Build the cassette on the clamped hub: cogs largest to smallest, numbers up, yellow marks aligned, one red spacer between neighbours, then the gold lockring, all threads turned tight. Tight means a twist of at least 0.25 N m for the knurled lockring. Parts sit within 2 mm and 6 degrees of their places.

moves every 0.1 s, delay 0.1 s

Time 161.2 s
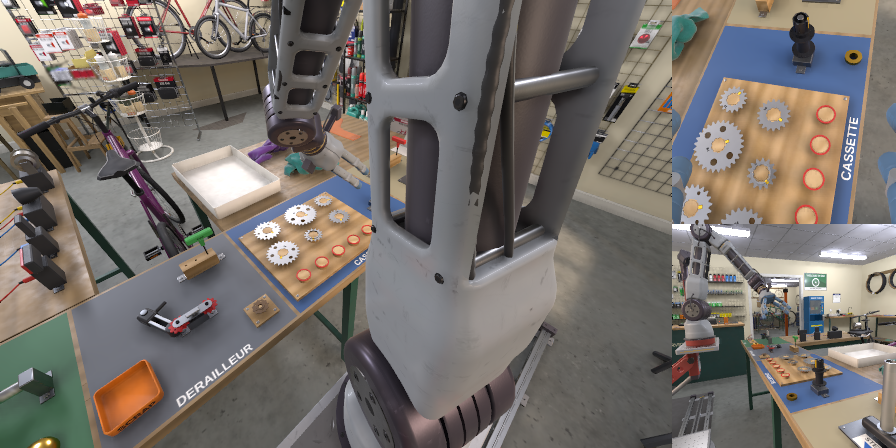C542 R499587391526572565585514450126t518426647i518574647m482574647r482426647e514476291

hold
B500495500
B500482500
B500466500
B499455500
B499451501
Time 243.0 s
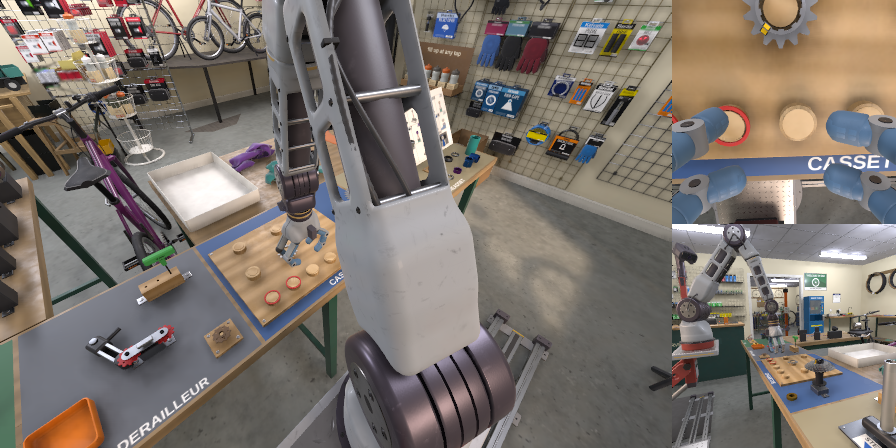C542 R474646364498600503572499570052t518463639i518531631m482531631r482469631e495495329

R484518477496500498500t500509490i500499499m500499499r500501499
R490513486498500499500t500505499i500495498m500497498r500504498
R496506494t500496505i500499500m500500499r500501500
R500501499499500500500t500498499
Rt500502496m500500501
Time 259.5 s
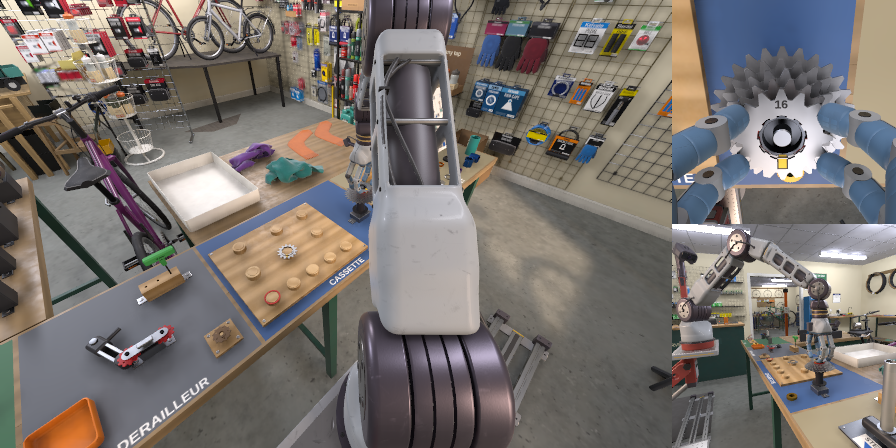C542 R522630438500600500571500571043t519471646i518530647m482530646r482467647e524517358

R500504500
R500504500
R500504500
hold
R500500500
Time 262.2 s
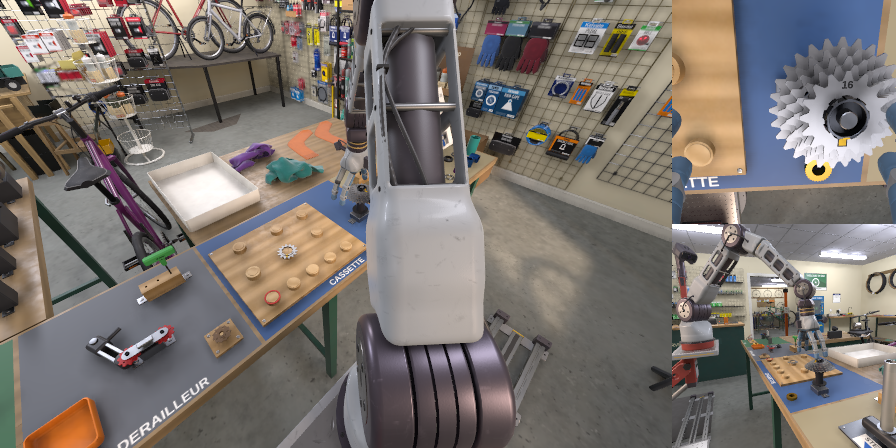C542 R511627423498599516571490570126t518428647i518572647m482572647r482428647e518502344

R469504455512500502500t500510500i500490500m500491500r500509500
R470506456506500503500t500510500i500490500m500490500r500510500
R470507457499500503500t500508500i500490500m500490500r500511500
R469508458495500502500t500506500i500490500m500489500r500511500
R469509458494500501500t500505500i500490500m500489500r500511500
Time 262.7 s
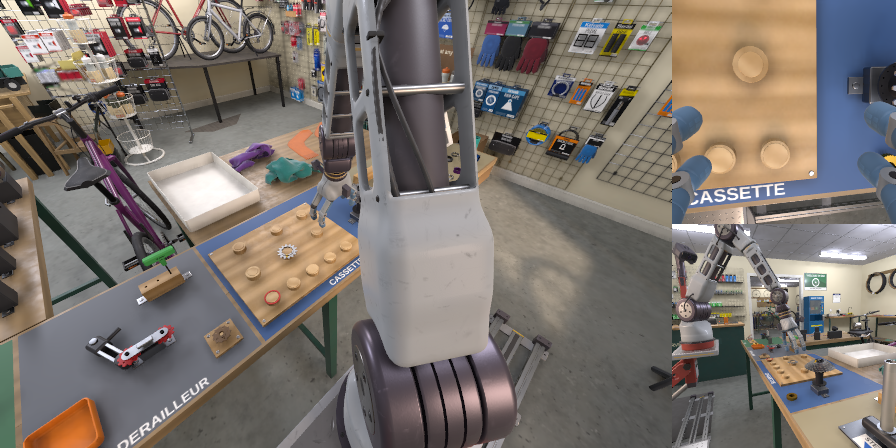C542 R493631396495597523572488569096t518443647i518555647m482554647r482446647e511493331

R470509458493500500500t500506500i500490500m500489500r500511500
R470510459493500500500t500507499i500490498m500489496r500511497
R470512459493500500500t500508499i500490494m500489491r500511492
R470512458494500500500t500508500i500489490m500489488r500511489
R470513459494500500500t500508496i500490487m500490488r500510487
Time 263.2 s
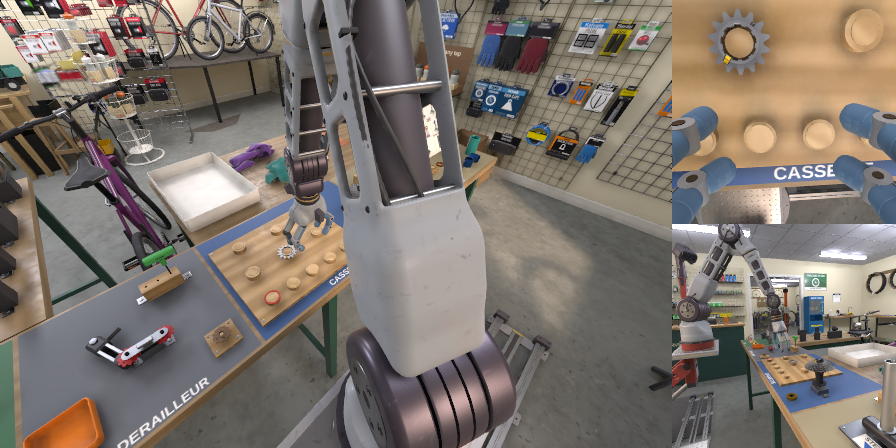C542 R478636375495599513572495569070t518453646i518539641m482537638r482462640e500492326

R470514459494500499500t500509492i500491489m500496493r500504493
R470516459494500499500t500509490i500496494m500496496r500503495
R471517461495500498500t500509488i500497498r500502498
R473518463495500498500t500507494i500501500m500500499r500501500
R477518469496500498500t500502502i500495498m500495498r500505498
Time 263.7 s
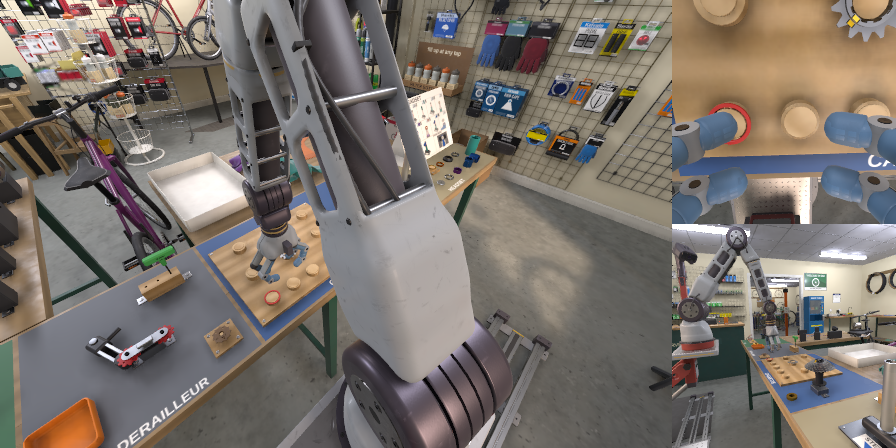C542 R463645353499600503572499570047t518468633i518531631m482530631r482469631e486495323

R484516478497500499500t500497502i500499499m500499500r500501499
R491510488t500500497
R497503496499500500500t500502497i500499500m500499500r500501500
Rt500505498i500494498m500494498r500506498
R500500500t500501498i500501500m500501500r500499500
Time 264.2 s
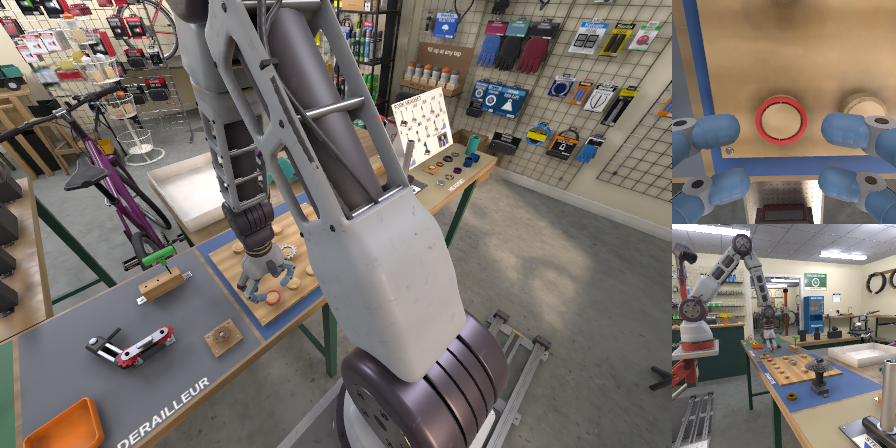C542 R458650346500600500572500570042t518469632i518527630m482527630r482472630e479498323

Rt500499498i500500501m500500501r500500501
R500508500t500501498i500500501m500501501r500500501
R500518499i500500501r500500501
R499524499t500505499i500496499m500495499r500504499
R499524500t500503500i500499500m500499500r500501500
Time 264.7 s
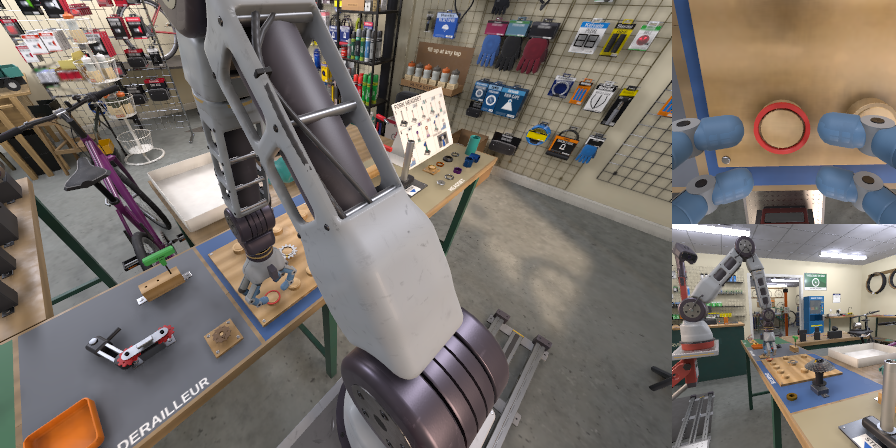C542 R458656346500600500572500570039t518472630i518527630m482526630r482473630e476503327

R500518500t500503500i500496499m500497499r500504499
R501509500t500500501i500501501m500502501r500499501
Rt500500501
R500501500
Rt500501500i500499500m500499500r500501500
Rt500504500i500495500m500495500r500505500
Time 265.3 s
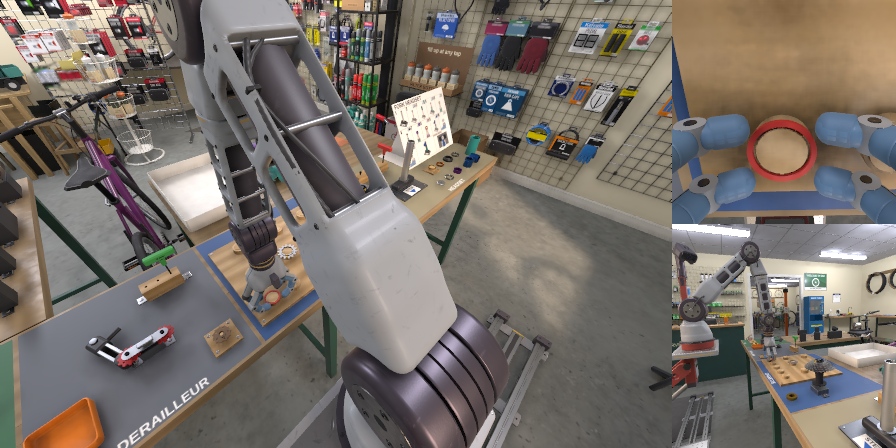C542 R458662346500600500572500570035t518474631i518525631m482526631r482474631e473507330

Rt500506500
Ri500495500m500495500r500505500
Ri500496500m500495500r500505500
Rt500502500i500497500
Rt500502500i500499500m500499500r500501500
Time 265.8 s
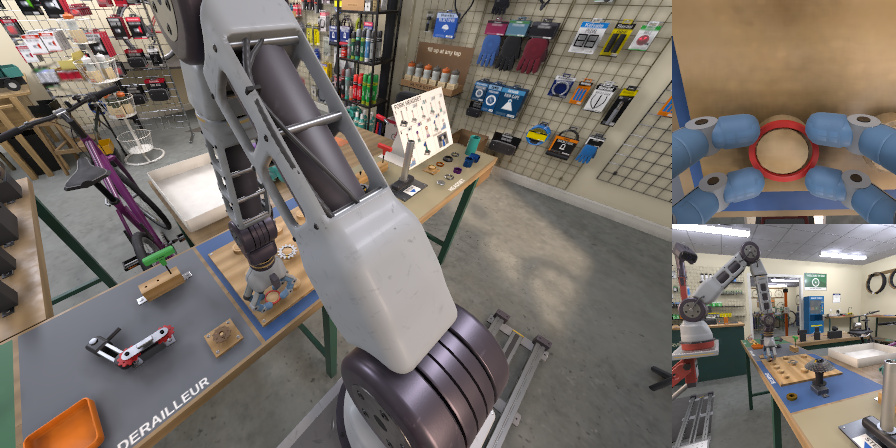C542 R458661346500600500572500570024t518480631i518520631m482520631r482480631e473507330

Rt500500499i500497498m500497498r500504498
Rt500501498i500494497m500494497r500506497
hold
hold
R500493501
R501485502m500496499
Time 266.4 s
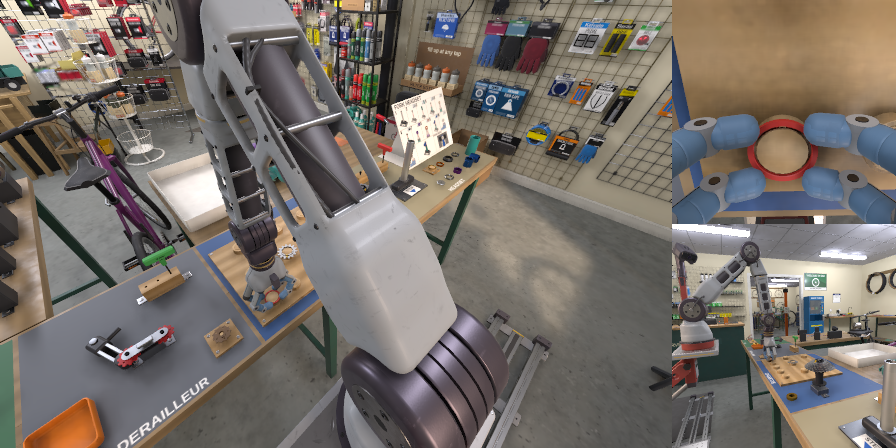C542 R458660346500600500572500570024t518479630i518519630m482518630r482480631e474506329

R505476506
R509470513
R515466522
R520467529
R525471534
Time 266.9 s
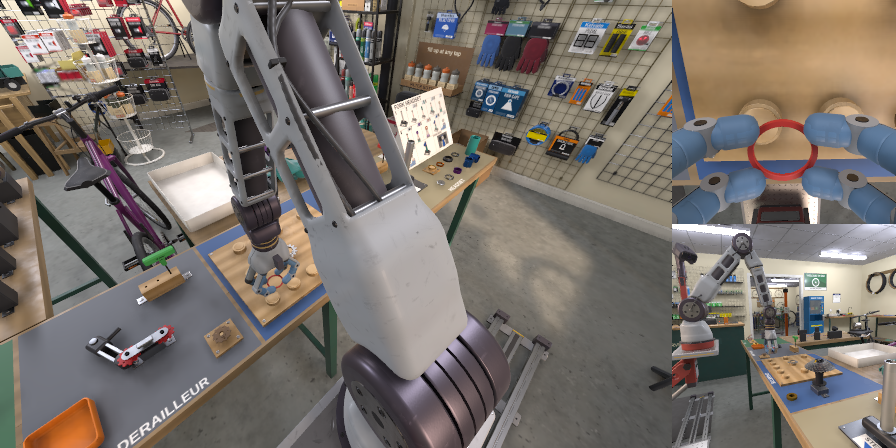C542 R463646354500600500572500570024t518479630i518519630m482518631r482480631e487495324

R527475537
R528478539
R528481540
R529484541
R529486541
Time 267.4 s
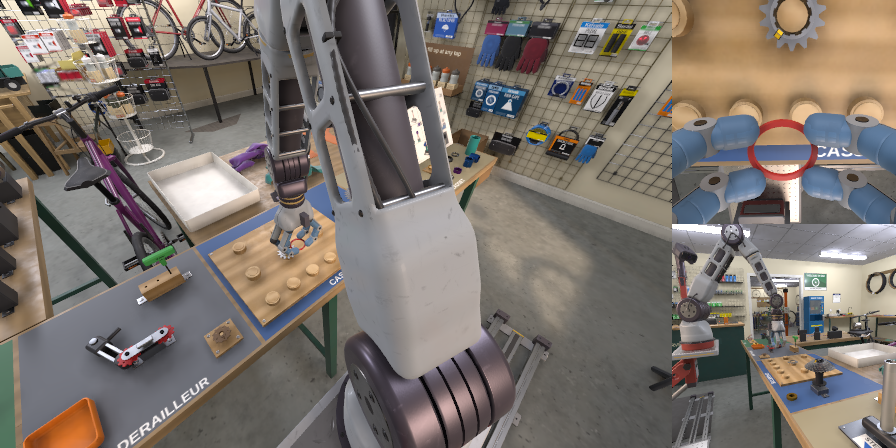C542 R480633377499600500572501570024t518479630i518519630m482518631r482480631e501493327

R529488542
R530490542
R530492542
R530493542
R530494542
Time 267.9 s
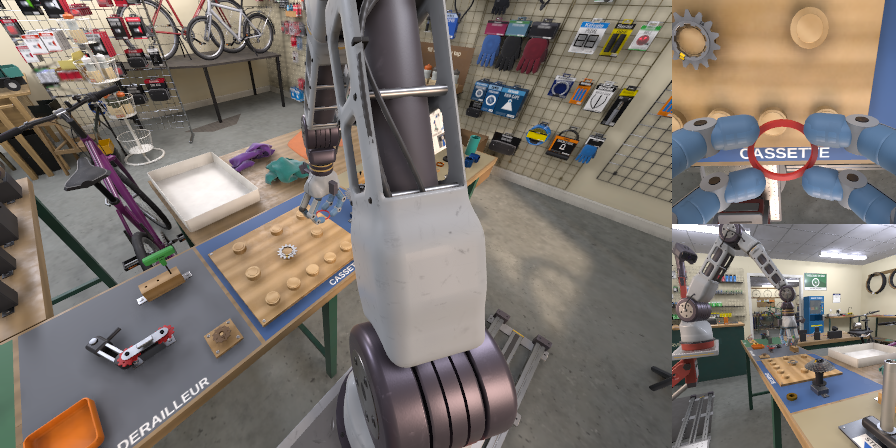C542 R496627400500600500572501570024t518479630i518519630m482518631r482480631e510497336

R531496543
R531498543
R530500543
R530502542
R530505541
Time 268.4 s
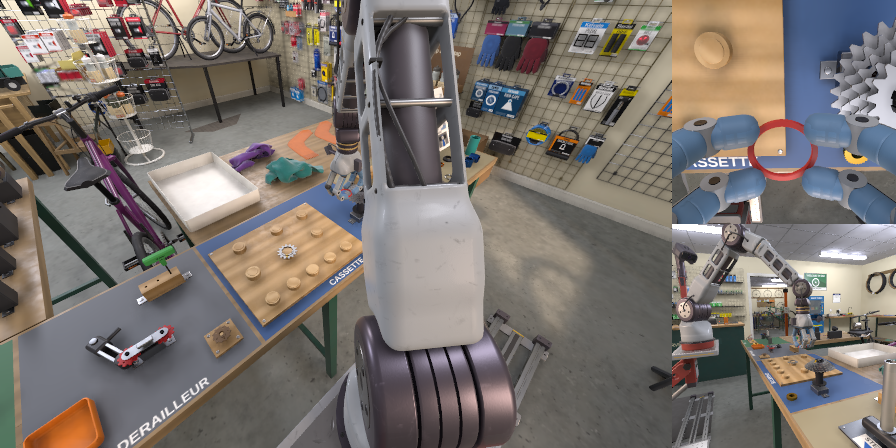C542 R512626424500600500572501570024t518479630i518519630m482518631r482480631e519507349

R526509536
R521512530
R514513519i500496499m500496498
R507512510
R502507504
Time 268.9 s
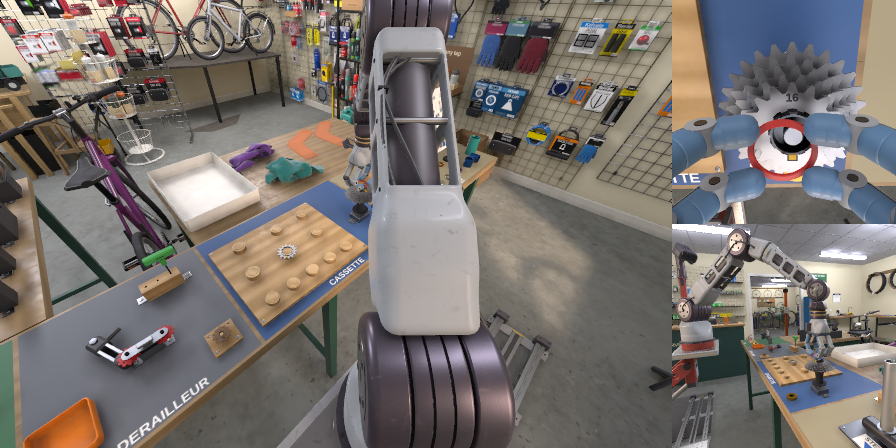C542 R522632437500600500572500570024t518479630i518519630m482518631r482480631e524518358

hold
R500500500
R500500500500501500500
hold
hold
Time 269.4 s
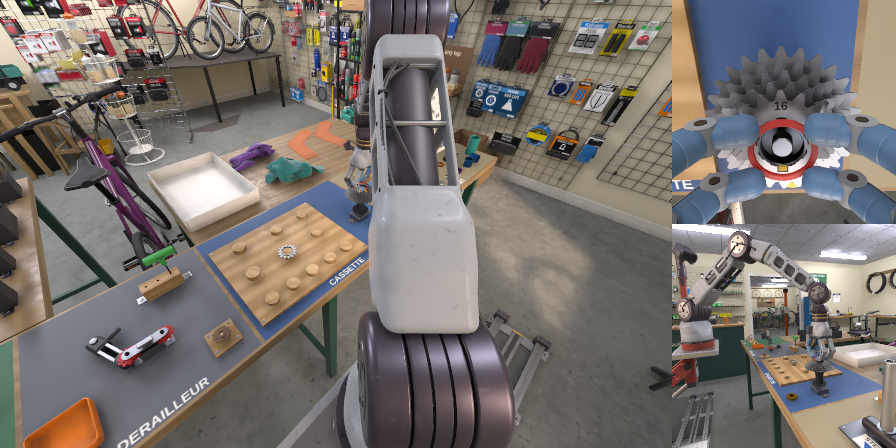C542 R522633438500600500572500569024t518479630i518519630m482518631r482480631e524519359

hold
R500501499
hold
R500501500
R500502500
R500503500
R500505500
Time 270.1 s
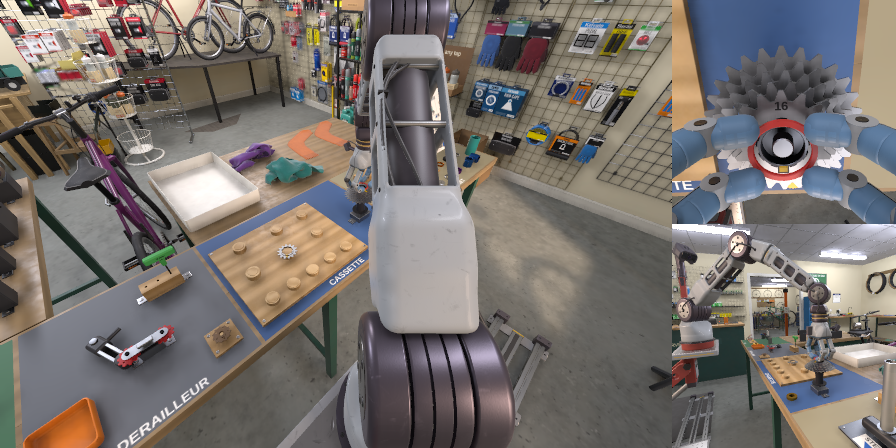C542 R522634438500600500572500569024t518479630i518519630m482518631r482480631e524519359

R500506500
R500505500m500495497
R500503500
hold
hold
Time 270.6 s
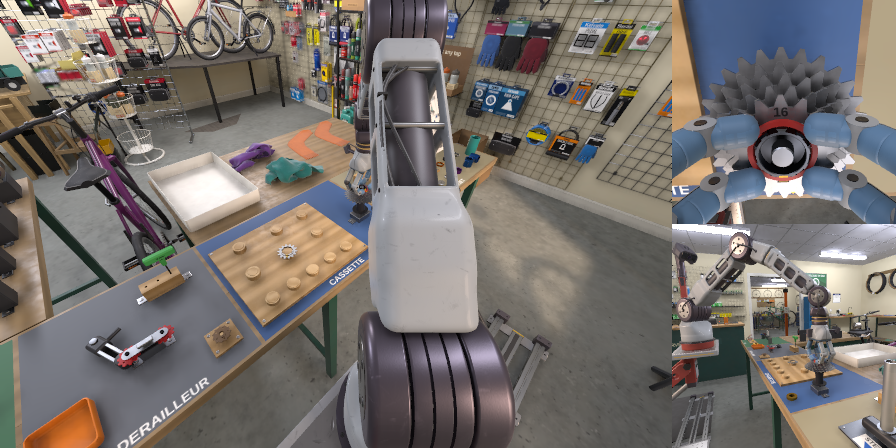C542 R522636438500600500572500569024t518479630i518519630m482518630r482480630e524520360

R500501500500499500500t500501500i500498500m500498499r500503499
Rt500500501i500499500m500499500r500501500
Rt500499500i500501500m500501500r500499500
R500500500
R500498500500501500500t500498500i500502500m500502500r500498500
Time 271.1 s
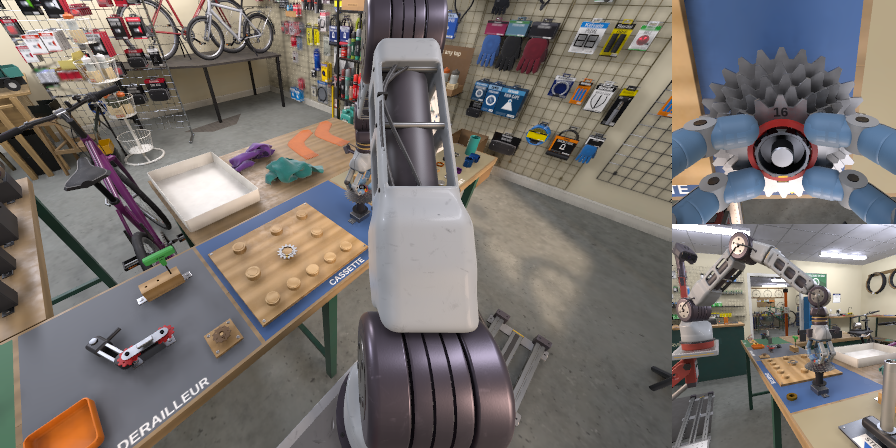C542 R522635438500600500572500570026t518478630i518520630m482519630r482479630e524520360

R500494500t500498500i500502500m500502500
R500489500t500495500i500506500m500506500r500494500
R500486500t500495500i500507500m500507500r500494500
R500487500i500505500m500506500
R500490500
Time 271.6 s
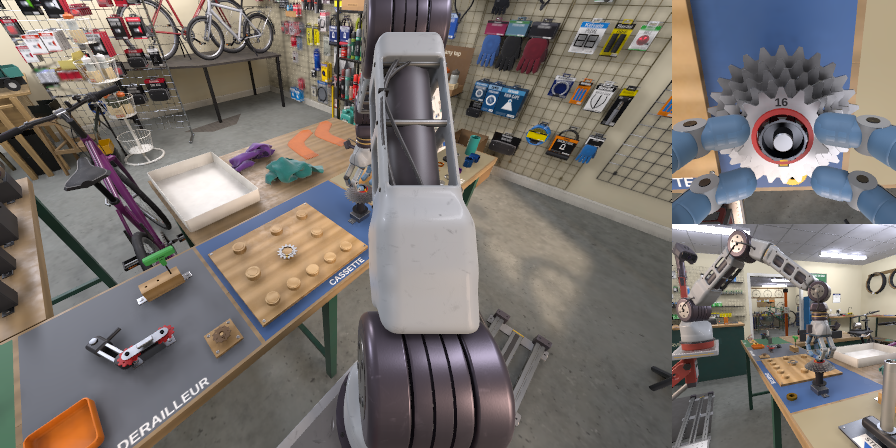C542 R522630438500600500572500569038t518473630i518527630m482526631r482473631e524517358

R500495500
hold
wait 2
Rt500495506i500506506m500506506r500495506
Rt500481514i500520514m500520514r500480514
Rt500470516i500536516m500536516r500464516
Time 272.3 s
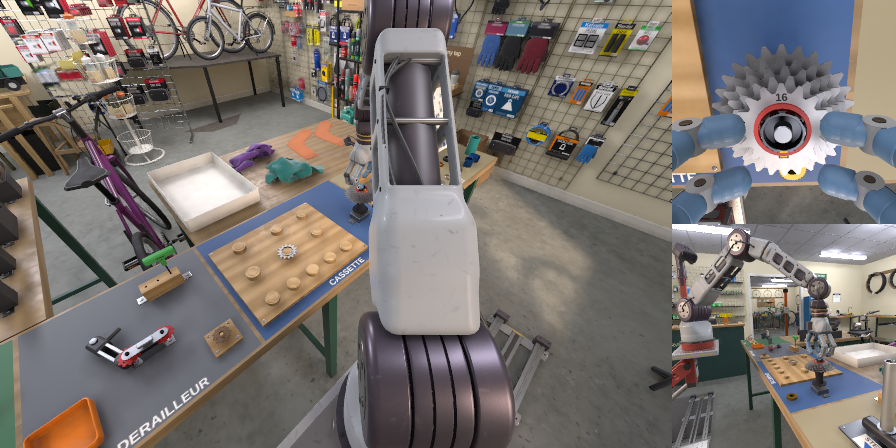C542 R522629438500600500572500569065t519459641i518541641m482541641r482459642e524517357

Rt500464509i500538509m500538509r500462509
hold
Rt500485499i500512499m500511499r500488499
hold
Rm500501500r500499500
R498499499501500500500t500505500i500497500m500498500r500502500
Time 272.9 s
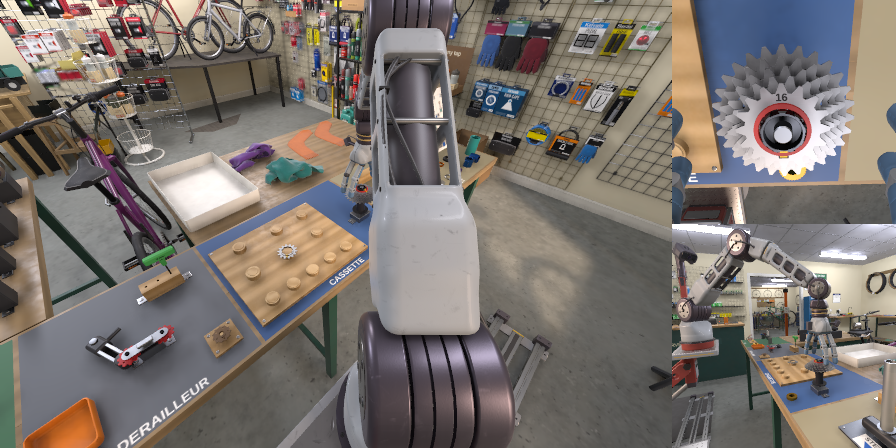C542 R522629438500600500572500569126t519426647i518574646m482574647r482426647e524517357

R492494493507503500500t500509500i500494500m500494500r500506500
R484488485514506501500t500511500i500491500m500491500r500508500
R474488476517508502500t500510500i500490500m500490500r500510500
R466494470517509503500t500507500i500490500m500490500r500510500
R462499467515510505500t500505500i500490500m500490500r500510500
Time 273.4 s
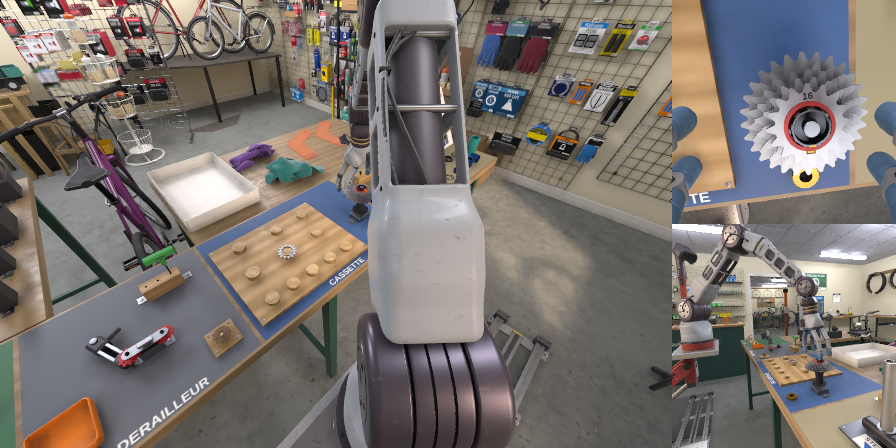C542 R512625429499597524580487559104t519441647i518561647m482561647r482438647e519502343

R462503467512510507500t500504500i500489500m500490500r500510500
R463507468505510507500t500505500i500489500m500489500r500511500
R463509469498510506500t500506500i500489500m500489500r500511500
R463511470495510506500t500507500i500489500m500489500r500511500
R463513470494510506500t500507500i500489500m500489500r500511500
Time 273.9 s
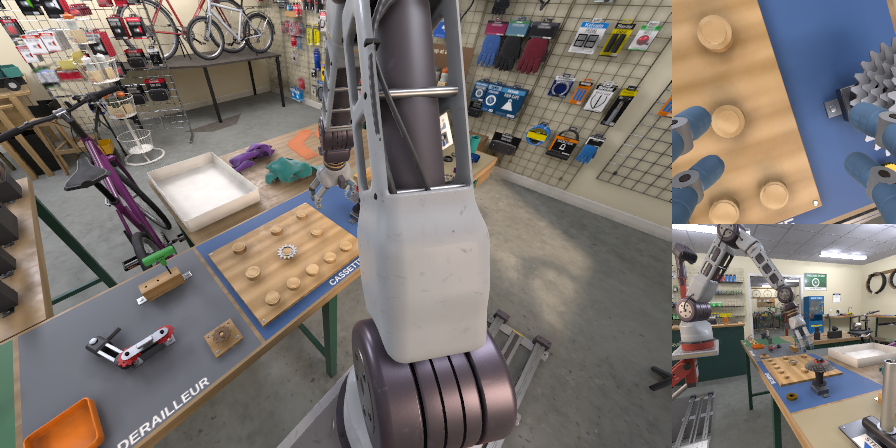C542 R491628411493595531591493541079t519449647i518545647m482545647r482454647e509495334

R464515471494510505500t500508500i500488500m500489500r500511500
R464517471493510504500t500508500i500495500m500495500r500510500
R465519471492510503500t500508500i500495500m500495500r500505500
R466521473491510501500t500509500i500496500m500496500r500504500
R469524475488510499500t500505500
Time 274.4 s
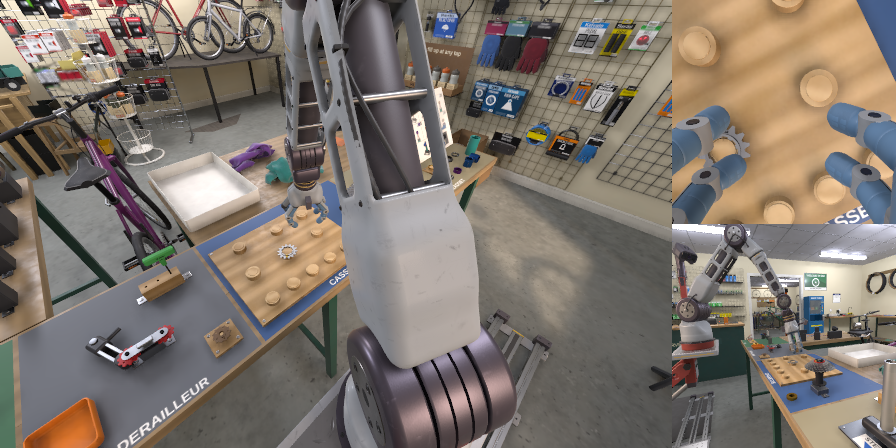C542 R472638395492598519597503523056t519462647i518534647m482534647r482466647e498499335

R472526479486511497500t500505500
R479524485487509496500t500503499i500496499m500496499r500504499
R487519491490507496500t500507499i500490498m500490498r500510498
R494510496494504498500t500501500i500499500m500499500r500501500
R498503498t500500501i500503500m500503500r500497500
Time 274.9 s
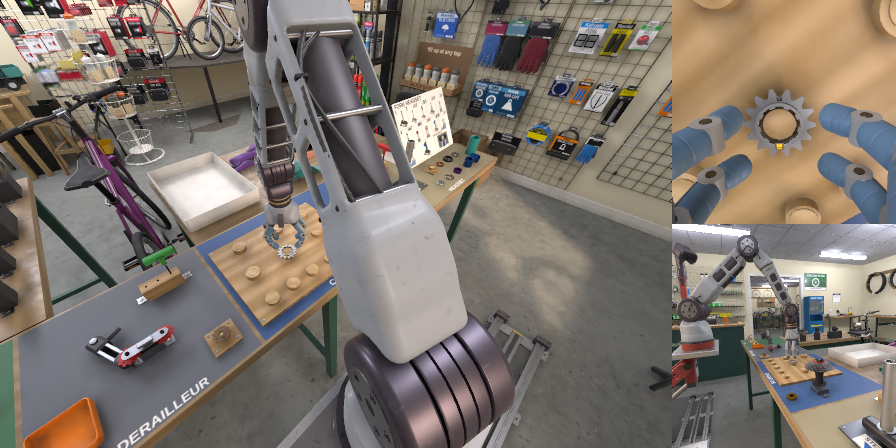C542 R462649387500600501600500508041t519469646i518527646m482527646r482473646e487508341

Rt500499500i500505501m500505501
Rr500497500
R500501501
R500506500i500501500
R500512499
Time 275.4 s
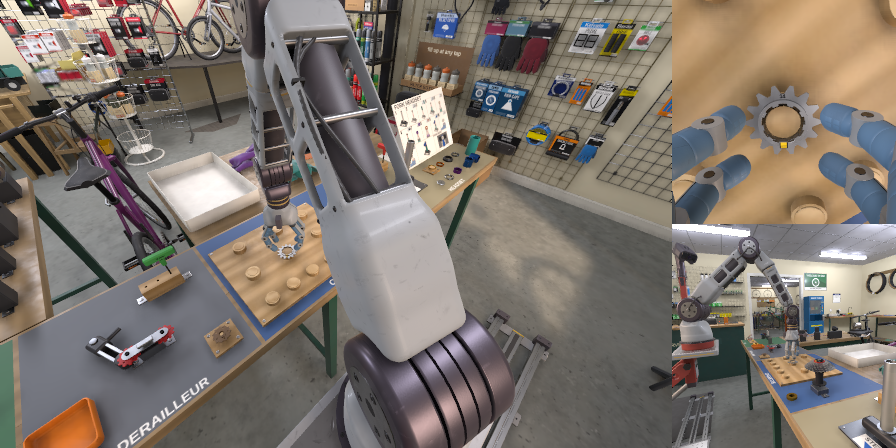C542 R462650387500600500600500507046t519469646i518531647m482532647r482468646e487509342

R500515499
R500514500
R500509500
R500505500
hold
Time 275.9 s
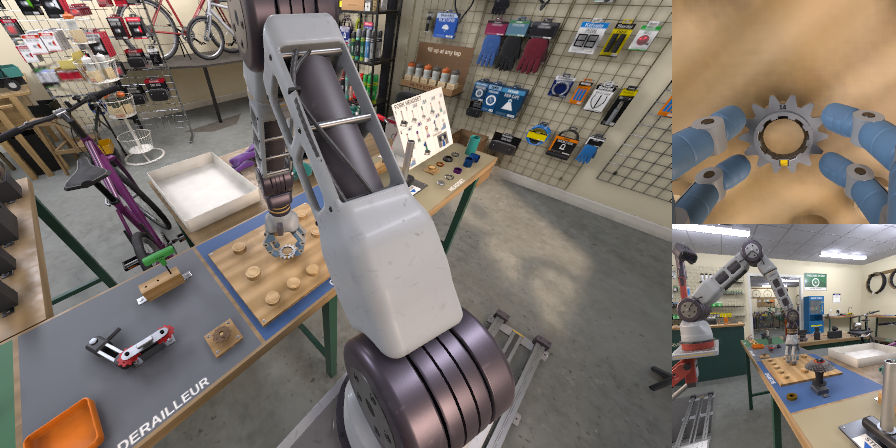C542 R462656386500600500600500508047t519469646i518532646m482532647r482468646e486512344

hold
Rt500501500i500498500m500498500r500501500
Rt500505500i500495500m500494500r500505500
Rt500508500i500492500m500491500r500508500
Rt500510500i500490500m500489500r500511500
Rt500498500i500501500m500501500r500512500
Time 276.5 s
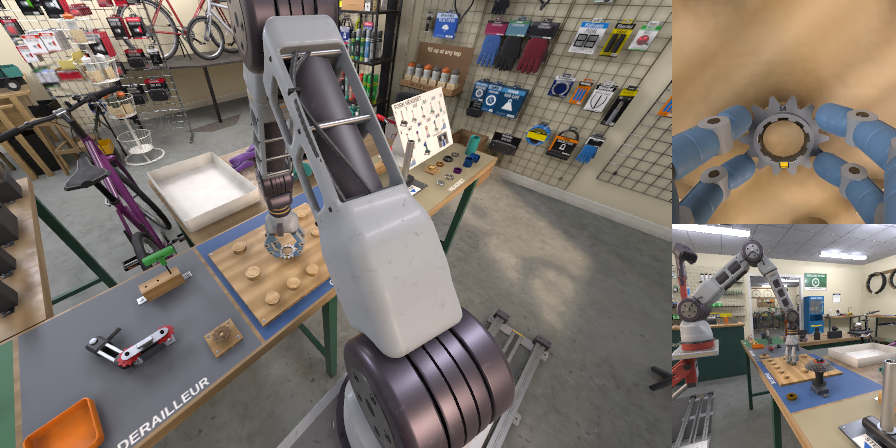C542 R462656387500600500600500508035t519475647i518527647m482526647r482473647e486512344

Rt500501500i500496499m500495499r500504499
Rt500507498i500488496m500487496r500512496
Rt500514496i500479494m500478493r500518493
Rt500513496i500478493m500478492r500521493
hold
hold
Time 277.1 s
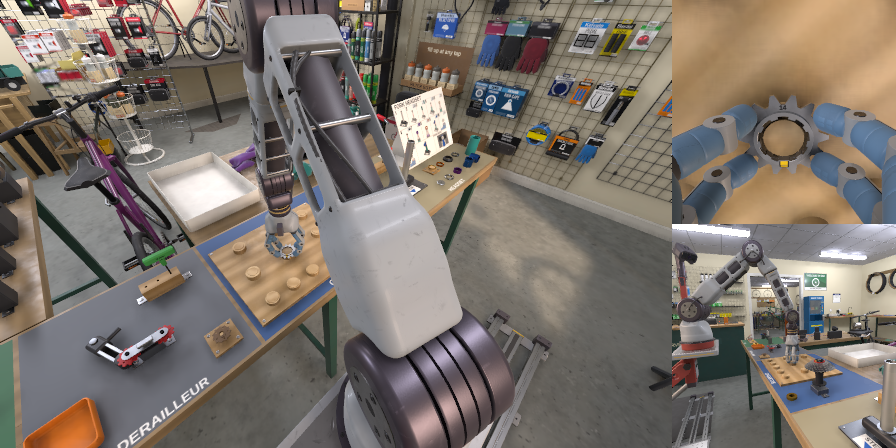C542 R462656387500600500600500508035t519476646i518527647m482526647r482473647e486512344

R501495500
R502488501
R506479505500497500500
R510472509500494500500
R518467515500492500500
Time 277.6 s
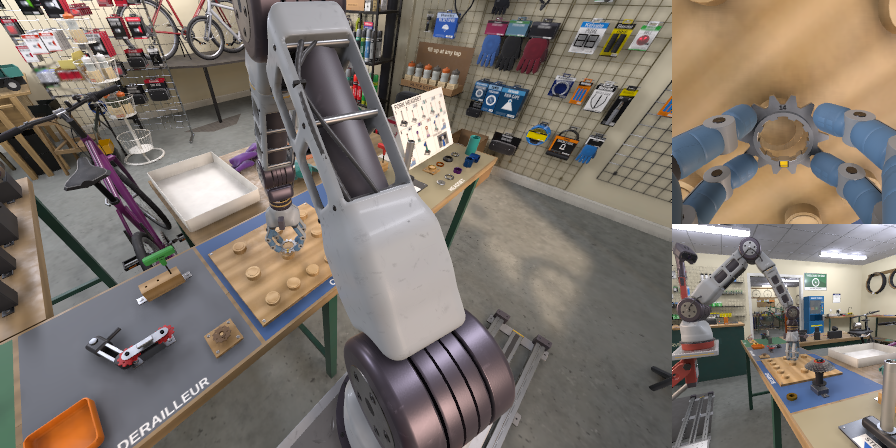C542 R464648389500600500599500512035t519476646i518527647m482526647r482473647e489507341

R525467521500490500500
R531470526500489500500
R533474528500489499500
R534478529500489499500
R535481529500489500500
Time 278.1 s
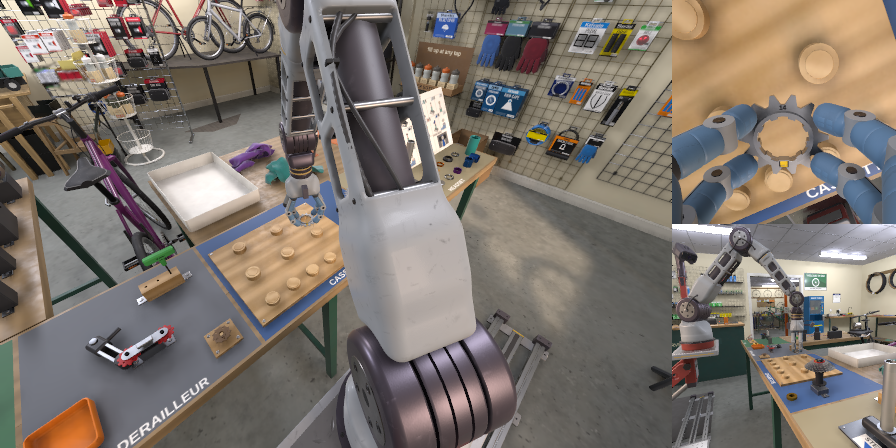C542 R483631404500600500594500534035t519476646i518527647m482526647r482473647e502502340

R537483530500489500500
R537485531500489500500
R537488531500489500500
R538489531500489500500
R538491532500489499500
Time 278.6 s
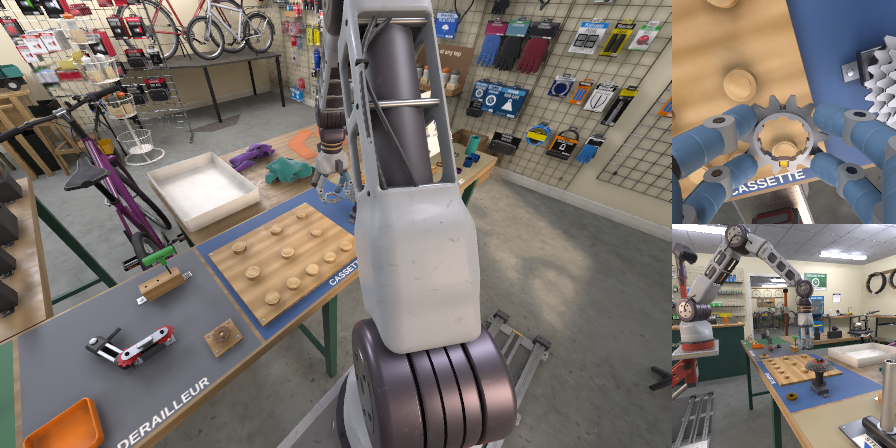C542 R501624420499600500586501551035t519476646i518527647m482526647r482473647e513504346

R538494532500489499500
R537497531500489500500
R535499529500489500500
R527505523500491500500
R518510516500493500500
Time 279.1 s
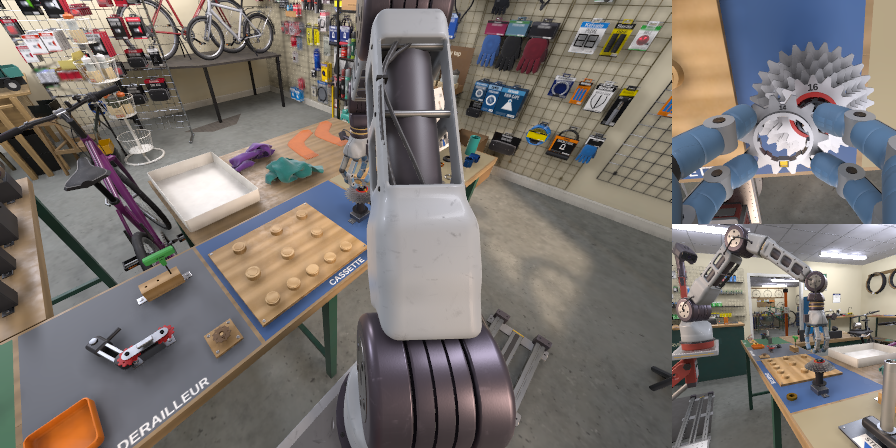C542 R520623436499600499574501567035t519476646i518527647m482526647r482473647e523513354

R509512508501496500500
R503511502
R501508500
R500506500500500499500
hold
